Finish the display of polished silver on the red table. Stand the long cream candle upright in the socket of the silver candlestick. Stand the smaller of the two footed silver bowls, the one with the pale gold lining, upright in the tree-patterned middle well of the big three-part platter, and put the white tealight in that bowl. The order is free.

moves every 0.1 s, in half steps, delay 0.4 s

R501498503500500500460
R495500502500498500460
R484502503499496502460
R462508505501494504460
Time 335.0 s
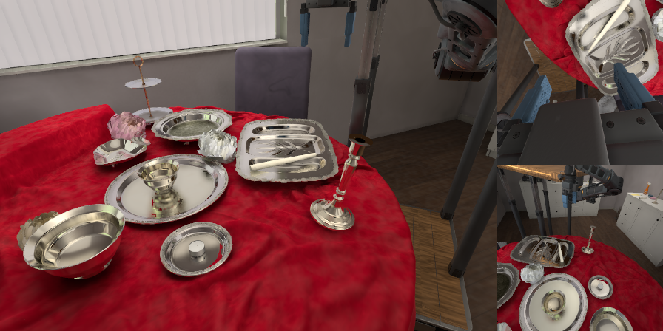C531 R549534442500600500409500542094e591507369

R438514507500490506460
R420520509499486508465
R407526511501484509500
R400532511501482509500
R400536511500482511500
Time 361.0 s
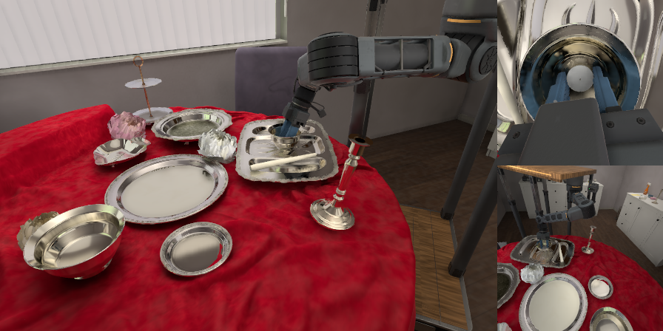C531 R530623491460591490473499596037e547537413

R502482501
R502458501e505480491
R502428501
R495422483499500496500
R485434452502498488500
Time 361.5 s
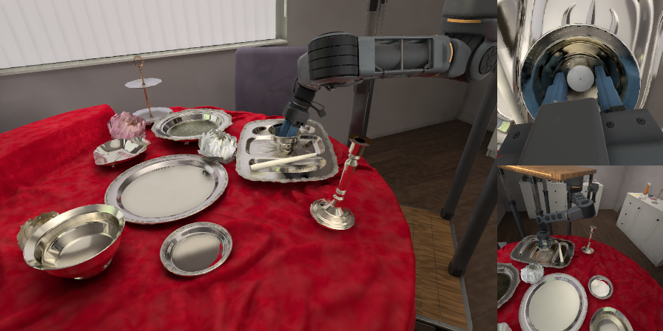C531 R530623491461591490473499596044e547536413

R477454423506496483500
R473478409508496479500
R471496404506496477500
R472506407506494477500
R475516416506494477500
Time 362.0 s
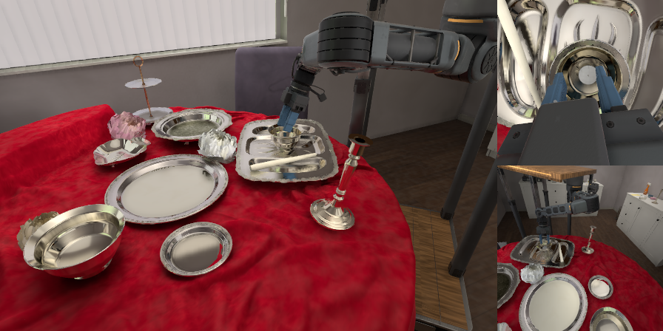C531 R527606483466594491472499596045e555525400

R482530434508496479500
R490538458506496483500
R497540480503496486500
R500532494502498490500
R503520499
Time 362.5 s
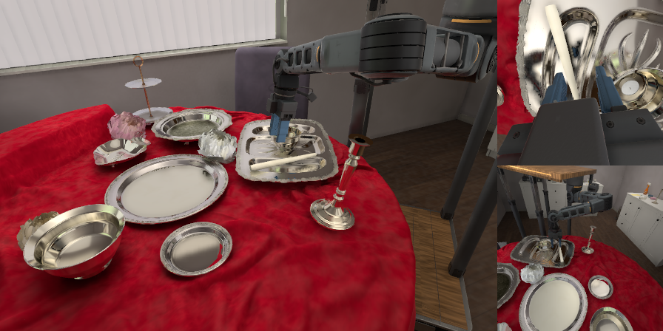C531 R520608459488599496468500595045e567530382

R502510501501500498500
hold
hold
hold
hold
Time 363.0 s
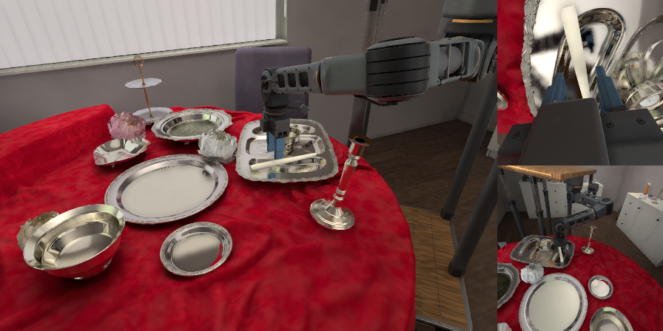C531 R519617454498600499466500594045e567536381

R502508501
R502522501499498502500
R502534501
R504538501
R503530503
R501518503
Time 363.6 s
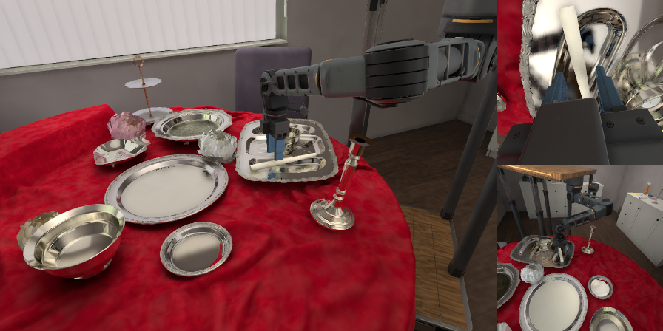C531 R519618454499600500466500594045e566537381

R502506501
hold
hold
hold
R501496503500500500460
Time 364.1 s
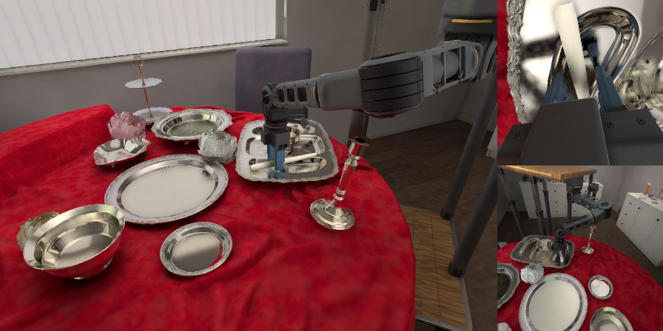C531 R519627454498600499465500594045e565542381

R501496503500500500460
R502498501499500502460
hold
R502496501
R500496500500500500464
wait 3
